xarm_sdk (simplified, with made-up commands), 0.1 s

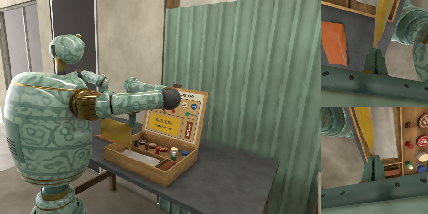R 355 -163 236, 0 1 -100, 100 9 0, 3. L 332 65 234, 0 1 -100, -100 -9 0, 3. Base. Camera -371 -969 599, 74 63 -23, 65 -76 4
right.set_servo_cartesian([354.8, -162.9, 236.1, 179.8, -0.6, 95.2])
right.set_gripper_position(20)
left.set_servo_cartesian([332.0, 65.3, 234.2, -179.8, 0.5, -84.7])
left.set_gripper_position(23)
base.move(0.0, 0.0, 0.0)

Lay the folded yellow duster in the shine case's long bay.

right.set_servo_cartesian([356.4, -198.7, 236.7, 179.8, -0.3, 95.1])
right.set_gripper_position(3)
left.set_servo_cartesian([333.8, 29.7, 234.7, -179.7, 0.2, -84.7])
left.set_gripper_position(45)
